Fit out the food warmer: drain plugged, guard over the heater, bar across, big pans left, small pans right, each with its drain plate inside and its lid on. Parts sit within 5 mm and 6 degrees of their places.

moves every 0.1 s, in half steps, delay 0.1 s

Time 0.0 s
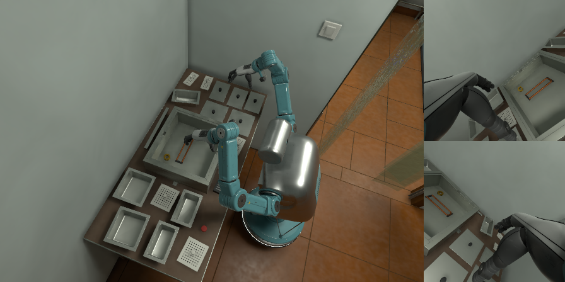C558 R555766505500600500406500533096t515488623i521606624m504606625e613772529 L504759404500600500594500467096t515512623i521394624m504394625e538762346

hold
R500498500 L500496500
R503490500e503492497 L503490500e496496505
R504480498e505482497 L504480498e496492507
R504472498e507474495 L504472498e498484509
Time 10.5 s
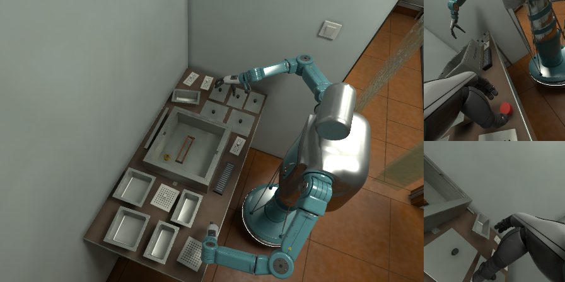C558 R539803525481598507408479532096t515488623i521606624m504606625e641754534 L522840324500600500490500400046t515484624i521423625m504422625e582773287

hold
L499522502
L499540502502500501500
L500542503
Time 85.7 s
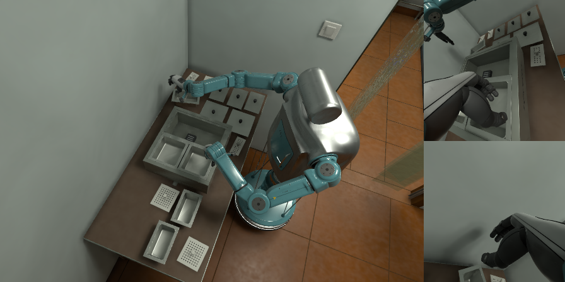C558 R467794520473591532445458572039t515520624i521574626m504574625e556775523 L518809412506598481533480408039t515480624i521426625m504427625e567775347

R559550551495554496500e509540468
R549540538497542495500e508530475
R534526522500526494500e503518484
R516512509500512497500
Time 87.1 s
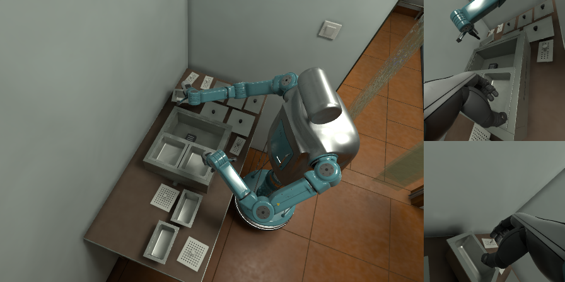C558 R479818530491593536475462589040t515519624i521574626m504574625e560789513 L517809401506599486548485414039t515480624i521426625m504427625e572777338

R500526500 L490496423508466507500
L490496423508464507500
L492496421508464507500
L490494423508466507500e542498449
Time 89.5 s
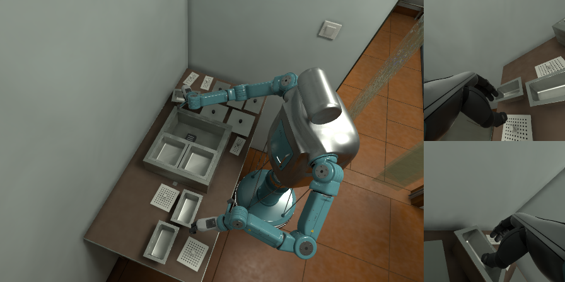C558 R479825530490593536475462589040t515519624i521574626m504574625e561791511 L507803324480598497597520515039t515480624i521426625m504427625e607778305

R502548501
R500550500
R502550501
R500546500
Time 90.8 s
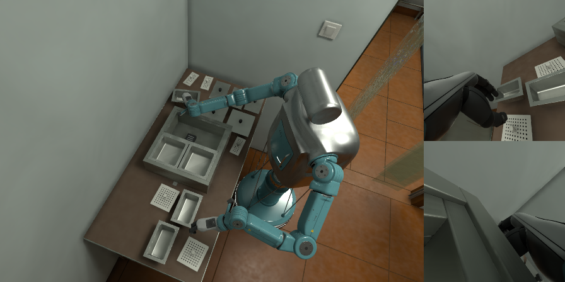C558 R480842530490593536475463589026t515527625i521568626m504567626e562794506 L507803324480598497597520515039t515480624i521426625m504427625e607778305

Rt505533486i499480491m501481489
Rt506533481i498481490m501484488
Rt506534477m501484487
Rt504534476m501484487
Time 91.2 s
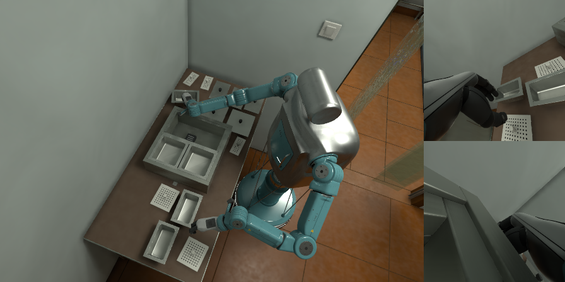C558 R480843530490593536475463589000t519543622i525557622m504553618e562794506 L507803324480598497597520515039t515480624i521426625m504427625e607778305

Rt501534477i494482490
Rt500534477i493481489
Rt499534477
hold
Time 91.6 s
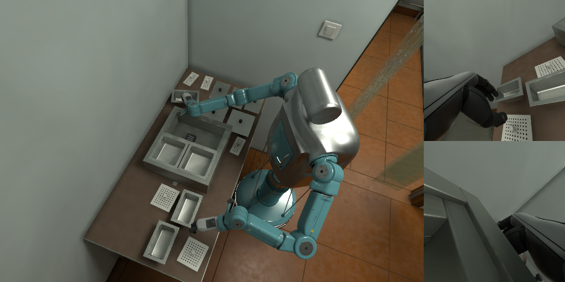C558 R480842530490593536475463589000t519544621i524557622m504553617e562794506 L507803324480598497597520515039t515480624i521426625m504427625e607778305

hold
R500490500506498500500
R500480500508494499500
R501470498511492499500
R500466497513490498500e505494518
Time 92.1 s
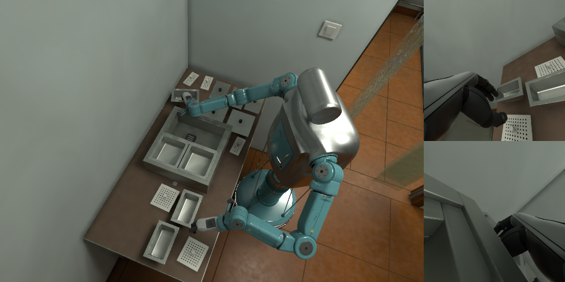C558 R480840531489591539473459587000t519544621i524557622m504553617e562794507 L507803324480598497597520515039t515480624i521426625m504427625e607778305

R500452497510492498500
R500438500
R501420498
R501406493
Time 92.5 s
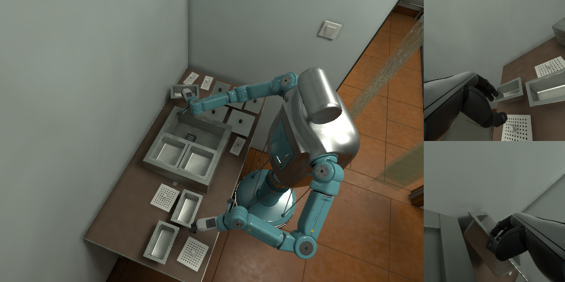C558 R480829530488589543468455584000t519544621i524557622m504553617e563793511 L507803324480598497597520515039t515480624i521426625m504427625e607778305

R501406480501494498500
R502422467501488498500
R503446460501478498500e503490521
R504466459501468498500
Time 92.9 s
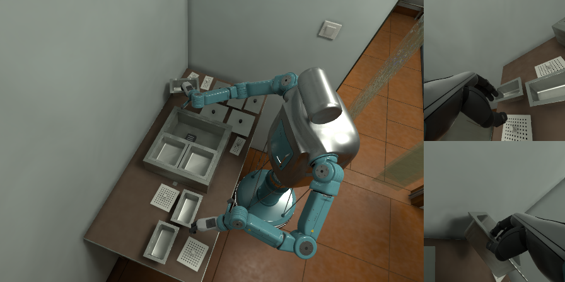C558 R480811525486589543463455581000t519544621i524557622m504553617e562790515 L507803324480598497597520515039t515480624i521426625m504427625e607778305

R505480454500462497500
R505486449500462497500
R505490446500462497500
R505490443500462497500
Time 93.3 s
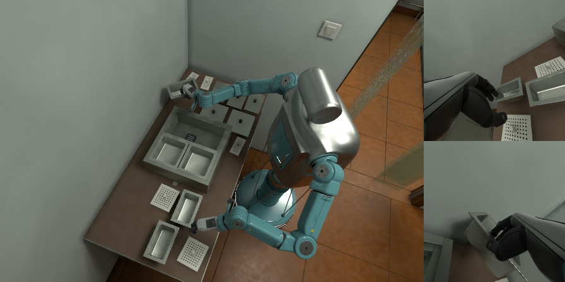C558 R481807515476590538442456568000t519544621i524557622m504553617e566789520 L507803324480598497597520515039t515480624i521426625m504427625e607778305

R506492444498462499500
R506492444498462499500
R505492443500462500500
R505490443499462502500e508494518
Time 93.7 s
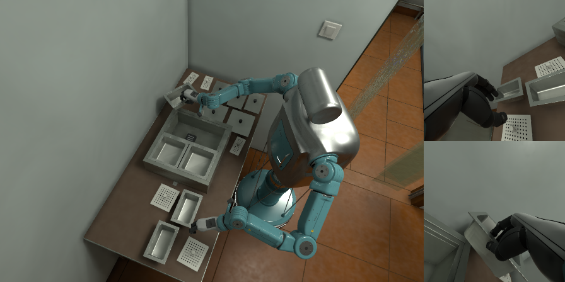C558 R482805503468590529424457550000t519544621i524557622m504553617e569790524 L507803324480598497597520515039t515480624i521426625m504427625e607778305

R505492443499462502500e507492519
R506492444499462502500
R506492444499462502500
R506492444499462502500
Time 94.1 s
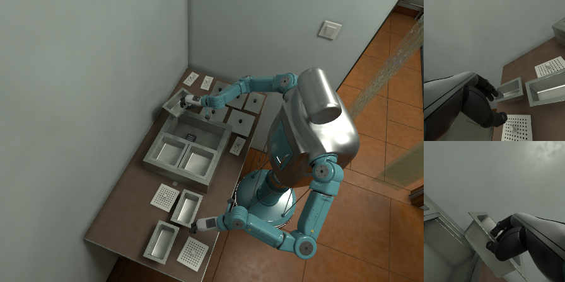C558 R482804490461590518414457527000t519544621i524557622m504553617e571789527 L507803324480598497597520515039t515480624i521426625m504427625e607778305

R503492444499462502500
R503494447499462502500
R503504454500466503500
R503516463500472503500
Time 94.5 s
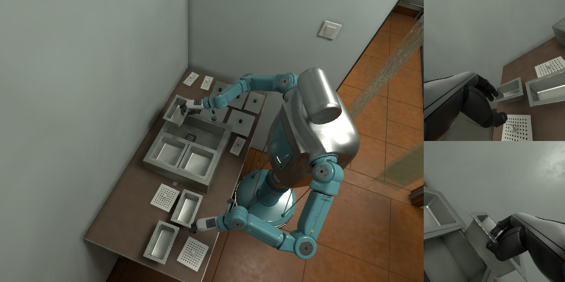C558 R483802478456590506410456503000t519544621i524557622m504553617e572788529 L507803324480598497597520515039t515480624i521426625m504427625e607778305

R503528476499482502500
R502534486
R501524493
hold
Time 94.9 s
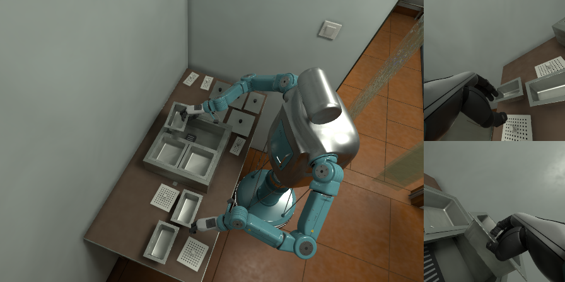C558 R483809473455590501411456493000t519544621i524557622m504553617e573789530 L507803324480598497597520515039t515480624i521426625m504427625e607778305

hold
hold
R500508500498508499500
R500518500497514497500e496510483
R503528497497516495500
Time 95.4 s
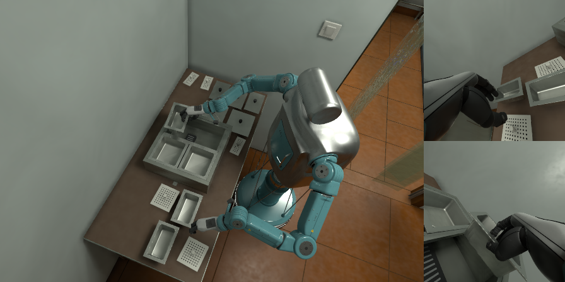C558 R483809473456590502410456495000t519544621i524557622m504553617e574790529 L507803324480598497597520515039t515480624i521426625m504427625e607778305

R503534497495516493500
R501546496495510493500
R501552496497504495500
R503548497498500496500
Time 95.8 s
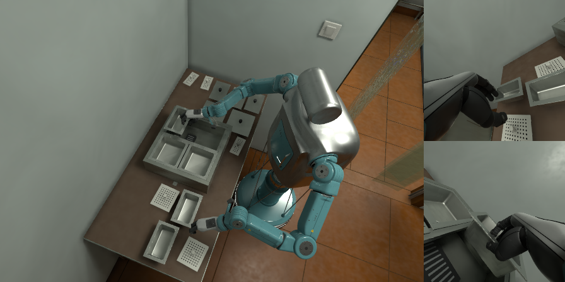C558 R484817473460592503408460506000t519544621i524557622m504553617e574794524 L507803324480598497597520515039t515480624i521426625m504427625e607778305

R501540498498500496500
R500532497498500496500
R500526500500500494500
R496516505
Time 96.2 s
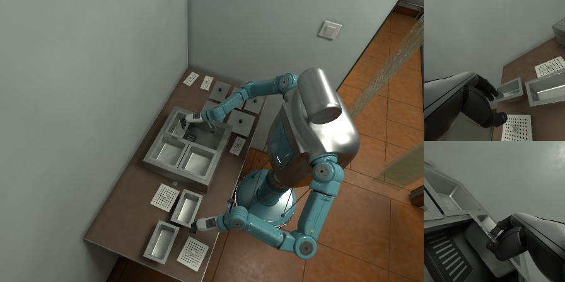C558 R484827472464593502407464507000t519544621i524557622m504553617e575796522 L507803324480598497597520515039t515480624i521426625m504427625e607778305

R491506508498500499500
R489502509
R489502509
R493502508
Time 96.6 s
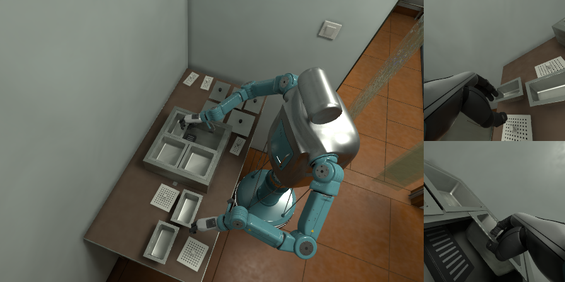C558 R483828473465594501407465507000t519544620i524557621m504553617e575796522 L507803324480598497597520515039t515480624i521426625m504427625e607778305

hold
hold
R496502505t502526485i497485493m501488492 L498506511500508503500
Rt500509496i499495498m500496498 L495510524500518503500t500496500i500503500m500501500
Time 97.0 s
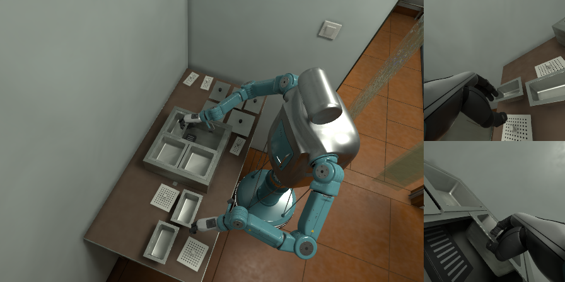C558 R482828473465594501407465507000t519544620i524557621m504552616e575796522 L507803324480598497597520515039t515480624i521426625m504427625e607778305

R496500505t499500500i500501500m500501500 L492516533502526501500t500500501i500501500m500500501
Rt499499500 L490518539502532501500i500499500m500499500
R497500503t499499500i500502500m500502500 L490520545502536504500t500502500m500499500
R497496503t499499499i500502500m500502500 L490522545503536505500
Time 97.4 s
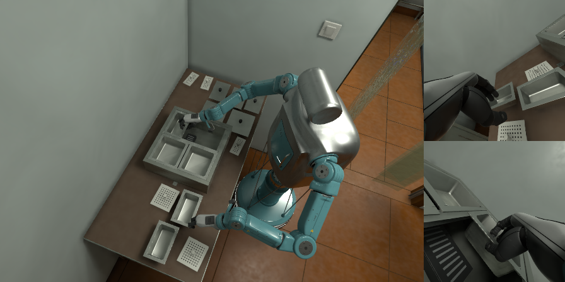C558 R482828474465594501407465507000t520541621i525558622m504553617e575796522 L505806331478598501598522498038t515480625i521427625m504426625e607778306

R502488501t498493500i500507501m500507502 L490522545503536505500
R506476500t496481502i499515503m500516506e494488510 L490522545503538505500
R505460497t495478503i498514503m500516507 L492520546505538510500
R503444500t496481502i497509502m500511505 L490520545505536510500
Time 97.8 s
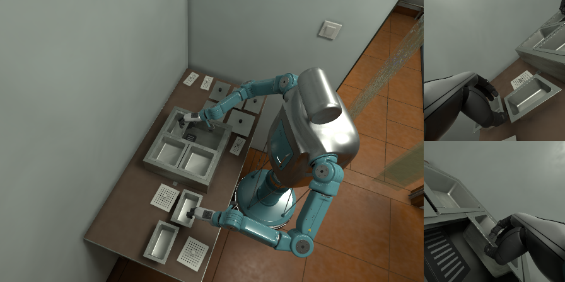C558 R482826474465594502407465507017t518532622i525566623m504561619e574795523 L503811341476597509592526472040t515481624i521426625m504426625e605780307

R500432500t498494501i498502501m500505503 L492522543504536511500
R502426501500500497500t500502500 L491524540504536511500
R509424514498498487500i499499500m500502500 L494532534504532511500
R519428530494496479500m500501500 L495536527503526508500
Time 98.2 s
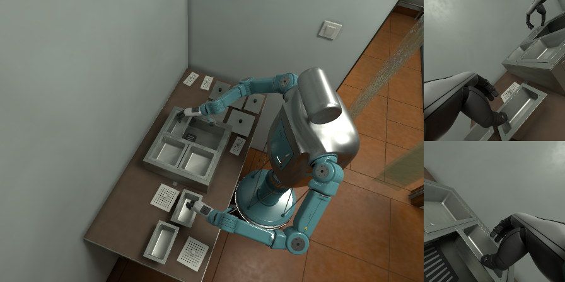C558 R483812474466594501406466507042t515517624i522574625m504573625e571791525 L501816350472594519580534450040t515481624i521426625m504426625e602782310

R527442542491494474500 L496540520500516506500
R536462547491492471500 L498540511
R544482549494484479500 L502528504500500500500
R552498550498474490500
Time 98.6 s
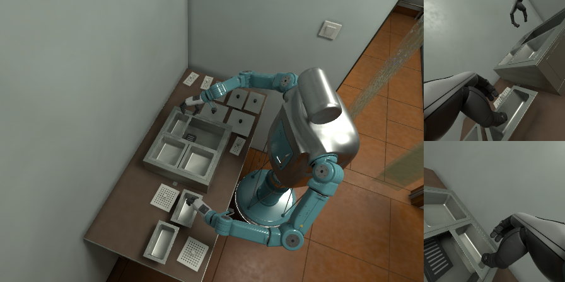C558 R489800482483598495402483504039t515519624i521574625m504574625e569782532 L500824355471593524571538441040t515481624i521426625m504426625e600786315

R550510543502470501500e566458573
R542516534505468510500
R536518526507470514500 L498500499
R531516522506474511500
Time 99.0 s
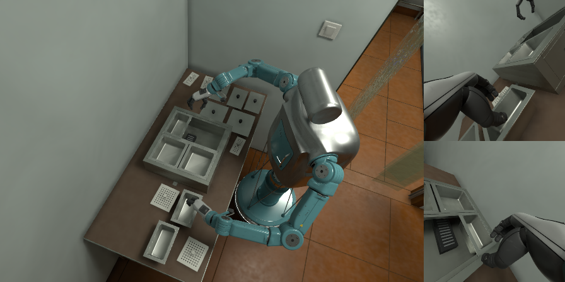C558 R499801491484599493403484484039t515519624i521574625m504574625e582774547 L501825355471593524572538441040t515481624i521426625m504426625e600787315

R521510513503484505500
hold
hold
hold
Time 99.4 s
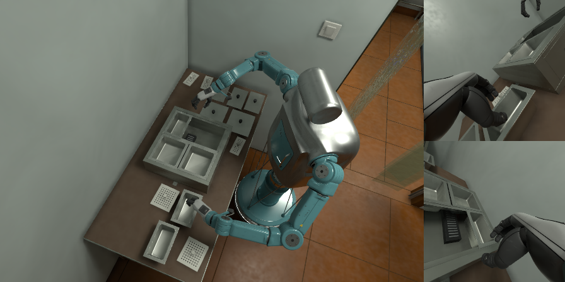C558 R503804494480598494407479471039t515519624i521574625m504574625e589767553 L500825355471593524572538441040t515481624i521426625m504426625e600787315

hold
L500524500
L501550498
L503566500
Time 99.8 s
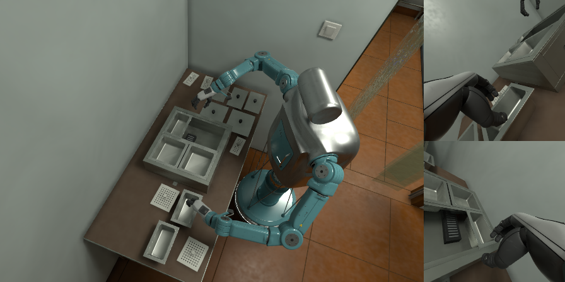C558 R503804493480598494406479471039t515519624i521574625m504574625e589768553 L500828355471593524572538441040t515481624i521426625m504426625e600788316

L502564501
L500554500
L500540500
L500520500
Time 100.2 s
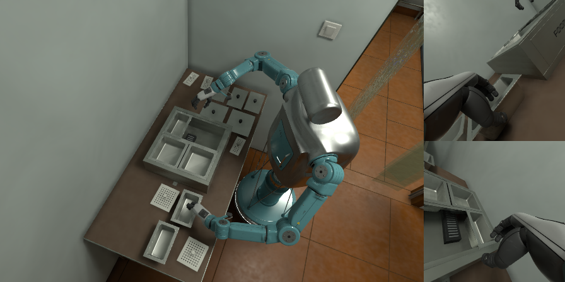C558 R503804493480598494406479471039t515519624i521574625m504574625e589768553 L501841355471593524572538441040t515481624i521426625m504426625e600793321

L500506500
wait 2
Lt500484500i501510501m500512501
Lt502472496i501521494m501520492
Lt504467491i500521494m501520492
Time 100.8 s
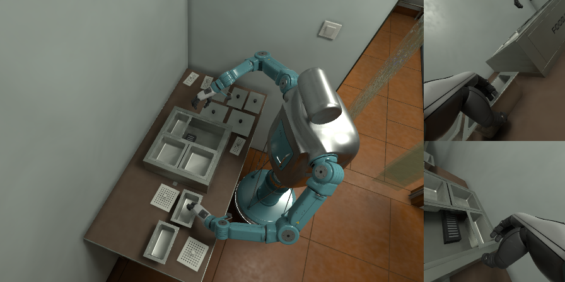C558 R503804493480598494406479471039t515519624i521574625m504574625e589768553 L501842355471593524572538441034t515478624i521428626m504428626e600794322

Lt506467487i499520492m501519490
L500500500t506468482i498519490m501517488
Lt506466477m500516487
Lt504466476
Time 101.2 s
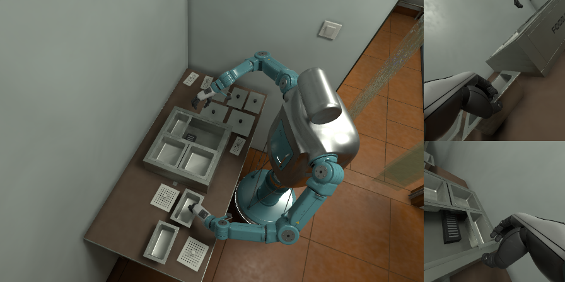C558 R503804493480598494406479471039t515519624i521574625m504574625e589768553 L501842355471593524572537441000t518457622i523443622m505446619e600793322

Lt502466477m501515489
Lt501467477
Lt500467477
hold
hold
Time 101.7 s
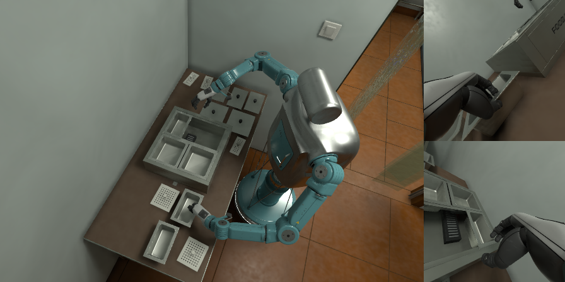C558 R503804493480598494406479471039t515519624i521574625m504574625e589768553 L501842355471593524572538441000t519455620i524442622m504446618e600794322

R483500498500504500500 L501492498500504503500
R461500496500508500500 L501480498502506507500
R443500493500510500500 L500470497502510510500
R433498489500512500500 L500464497502510513500e504492490
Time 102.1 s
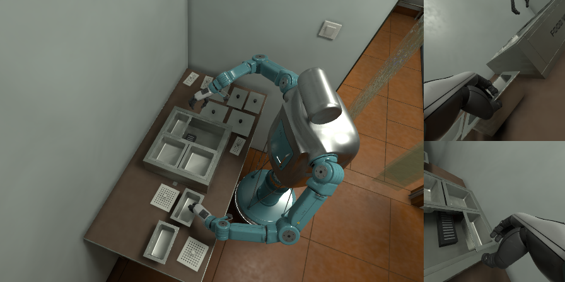C558 R498804493480598494405479475039t515519624i521574625m504574625e586771550 L501840355469591526569540439000t519455620i524442622m504446618e600794322

R432498486502512501500 L501454498502508510500e504486483
R438500489502512501500 L500444500
R451500492 L500430500
R467500495499506502500 L500418500
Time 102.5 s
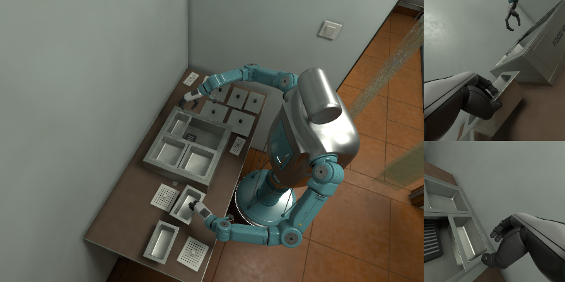C558 R484804490480598497404480483039t515519624i521574625m504574625e575778540 L501829355465590528563544437000t519455620i524442622m504446618e601791319

R484500497 L502414501
L502416501
L500430500
L500446500
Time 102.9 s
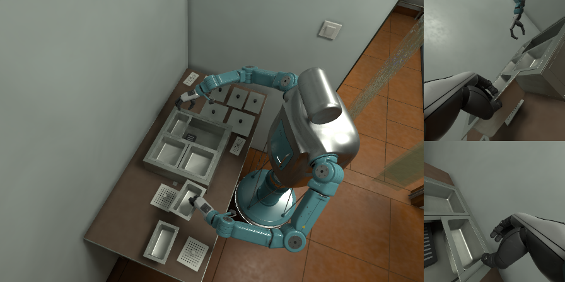C558 R481804490479598496403479485039t515519624i521574625m504574625e572780537 L501812355465590528564544437000t519455620i524442622m504446618e601784313

L500470500
hold
hold
B500501499
B500503492
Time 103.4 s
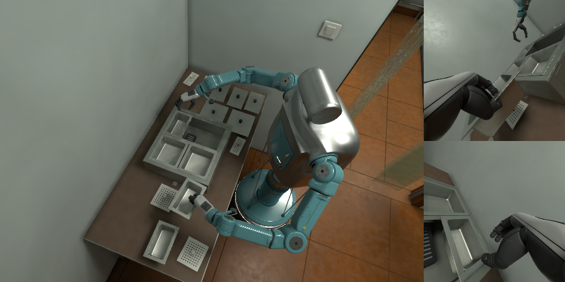C558 R481804490479598496403479485039t515519624i521574625m504574625e572780537 L501807355466590528564544437000t519455620i524442622m504446618e600782311

B499507479
B497513465
R500498500 B496518452
B496521442
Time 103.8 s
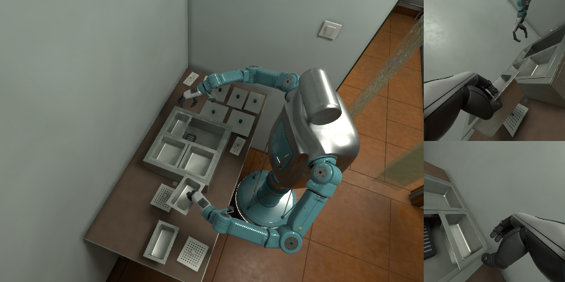C558 R486804496479598498403479491039t515519624i521574625m504574625e580780538 L497807360467590530560544433000t519455620i524442622m504446618e594782311

L500498500 B497523435
B496525430
B496526429
B496525431
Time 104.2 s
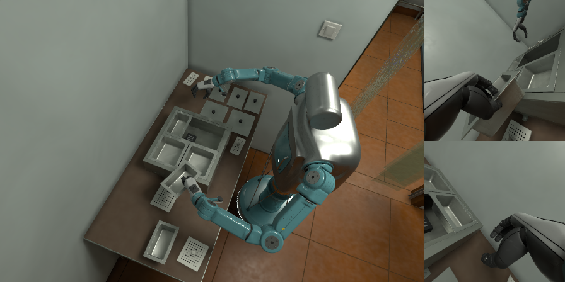C558 R505803515479598502403479510039t515519624i521574625m504574625e605780537 L489807379474590536545544423000t519455620i524442622m504446618e575782312

B496523436
B497520444
B497516455
B498511468
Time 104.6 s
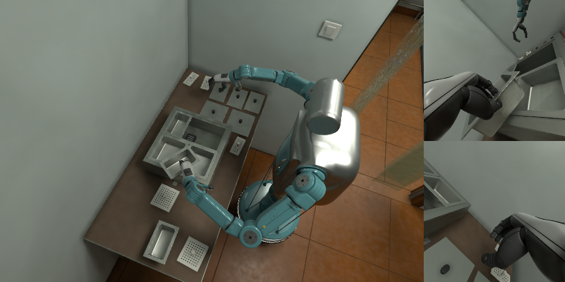C558 R527803529480598506407479529039t515519624i521574625m504574625e630780531 L486807399481590540529544415000t519455620i524442622m504446618e556782316

B499506483
hold
hold
hold
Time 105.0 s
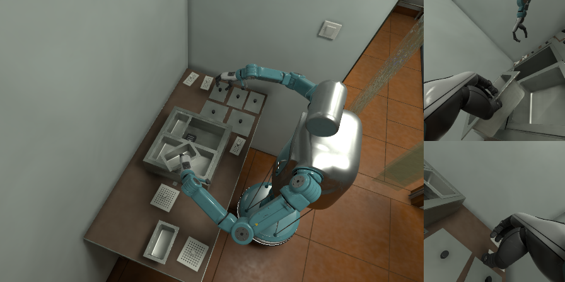C558 R535803533480598507409479535039t515519624i521574625m504574625e637780528 L485807406484590541524544413000t519455620i524442622m504446618e550782318

hold
L509496524500492497500
L520494550498484493500
L531490574496478489500
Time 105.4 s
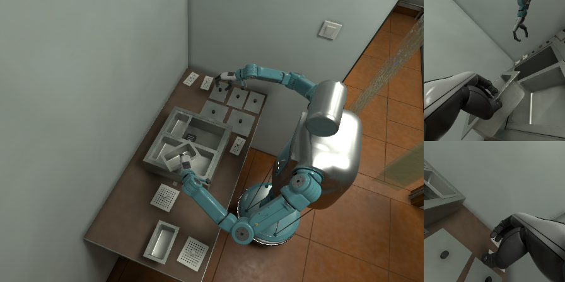C558 R535803533480598507409479534039t515519624i521574625m504574625e637780528 L486807407484590541526544414000t519455620i524442622m504446618e550782319

L536488590493474486500
L539486601493470486500
L541486602495468490500
L541486602497468497500
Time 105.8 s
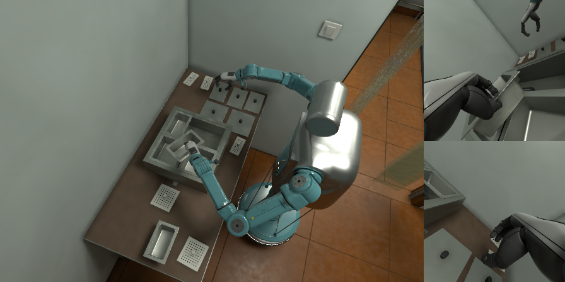C558 R535803533480598507409479534039t515519624i521574625m504574625e637780528 L493805425486593534545536418000t519455620i524442622m504446618e546783328

L542486601500468503500
L544486602503466508500
L544492599504466511500
L540502591505470512500
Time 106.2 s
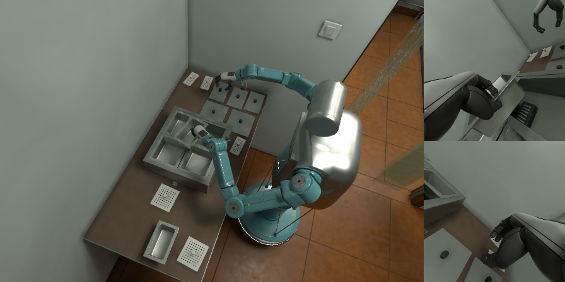C558 R535803533480598507409479534039t515519624i521574625m504574625e637780528 L501802446478593529563536431000t519455620i524442622m504446618e547790350

L533514574505474510500
L520528547503484505500
L510536522502494504500
L503526505
